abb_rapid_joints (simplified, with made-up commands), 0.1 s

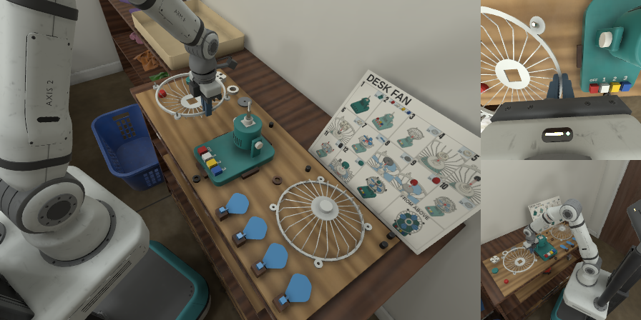R joints -1 25 113 0 41 22, 537 5 114, 0 0 -100, -37 -93 0, 6. Torso joints 475. Base. Camera 54 -438 674, 53 34 -78, 57 -82 3
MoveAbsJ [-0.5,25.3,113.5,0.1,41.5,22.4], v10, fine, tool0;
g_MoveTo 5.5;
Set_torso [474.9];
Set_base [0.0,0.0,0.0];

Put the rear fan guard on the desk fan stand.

MoveAbsJ [-0.2,23.1,112.5,0.6,44.5,21.3], v100, fine, tool0;
g_MoveTo 0.3;
Set_base [0.2,0.0,0.0];
